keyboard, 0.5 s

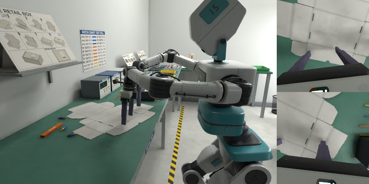R -2 427 1248, 0 100 0, 34 0 94, 0. L -65 424 1012, -9 99 6, 26 -4 97, 110. Base. Camera 461, 0 26 96, 100 1 0

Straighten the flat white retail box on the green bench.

R> d32 f5 w57 e14 L> a108 r9 w4 i8 e2 j14
